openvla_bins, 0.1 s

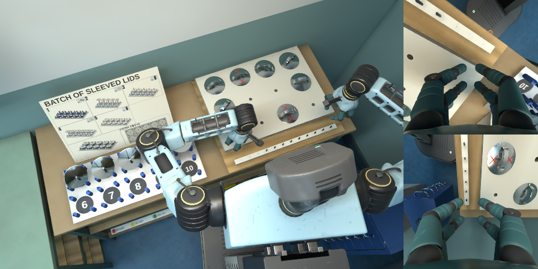R 483 -87 1158, 0 35 94, -35 -88 33, 25, tips 19 -21 131, 19 21 131, -19 20 131, -19 -21 131. L 137 24 1214, -1 36 93, -63 72 -28, 14, tips 19 15 131, 19 -15 131, -19 -15 131, -19 14 131. Base. Camera 2057, 0 -36 -93

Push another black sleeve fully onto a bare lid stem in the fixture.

128 128 128 128 128 128 58 128 128 128 128 128 128 128 128 128 128 128 128 148 130 131 128 128 128 32 128 128 128 128 128 128 128 128 128 128 128 128 128 128 128
